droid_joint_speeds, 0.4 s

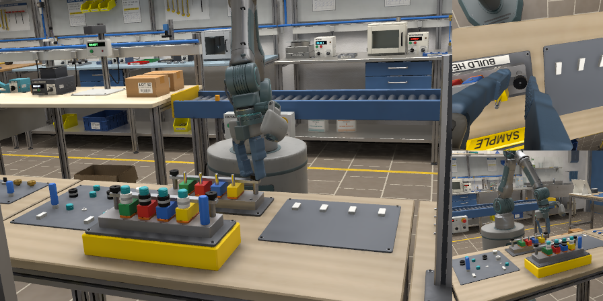R joints -6 14 129 12 33 30, 445 71 83, 8 12 -99, 56 82 15, 32. Torso joints 115. Base. Camera 1765 273 496, -95 -20 -25, -19 98 -6

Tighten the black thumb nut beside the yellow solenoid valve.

[0.01, 0.09, -0.14, -0.03, 0.37, -2.09, 0.64, 0.000, 0.000, 0.000, 0.000]
